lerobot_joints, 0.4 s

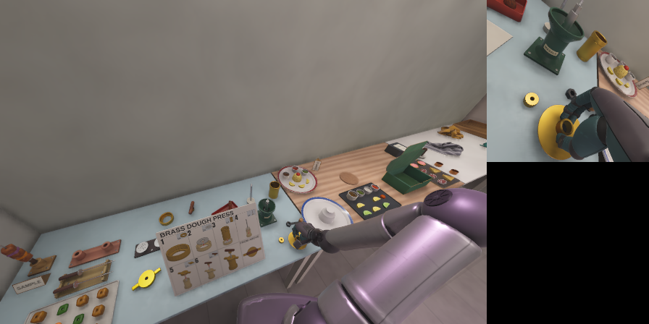R joints 57 50 30 130 -23 -20 -33, 414 -90 35, 0 0 -100, 97 26 0, 20, tips 16 29 124, 24 64 125, 6 64 125, -10 40 61, -21 40 55. Torso joints 679. Base. Camera 28 157 824, 77 4 -63, 5 -100 0
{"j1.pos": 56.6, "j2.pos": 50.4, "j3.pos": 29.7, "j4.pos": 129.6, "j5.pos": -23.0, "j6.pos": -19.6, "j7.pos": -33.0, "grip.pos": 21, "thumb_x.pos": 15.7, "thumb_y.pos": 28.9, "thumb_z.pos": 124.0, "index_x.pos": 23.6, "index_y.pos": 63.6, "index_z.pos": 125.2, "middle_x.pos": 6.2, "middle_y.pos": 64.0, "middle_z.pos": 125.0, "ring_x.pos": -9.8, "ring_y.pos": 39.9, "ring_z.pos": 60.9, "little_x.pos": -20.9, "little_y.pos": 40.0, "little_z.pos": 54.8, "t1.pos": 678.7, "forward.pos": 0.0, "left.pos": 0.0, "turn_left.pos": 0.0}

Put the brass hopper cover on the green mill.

{"j1.pos": 63.8, "j2.pos": 35.8, "j3.pos": 44.9, "j4.pos": 131.0, "j5.pos": -22.1, "j6.pos": -5.1, "j7.pos": -25.0, "grip.pos": 5, "thumb_x.pos": 17.7, "thumb_y.pos": 56.0, "thumb_z.pos": 114.0, "index_x.pos": 21.5, "index_y.pos": 49.7, "index_z.pos": 120.4, "middle_x.pos": 5.5, "middle_y.pos": 50.1, "middle_z.pos": 119.1, "ring_x.pos": -9.8, "ring_y.pos": 40.8, "ring_z.pos": 57.0, "little_x.pos": -21.3, "little_y.pos": 40.8, "little_z.pos": 51.5, "t1.pos": 678.8, "forward.pos": -0.1, "left.pos": 0.1, "turn_left.pos": 0.0}
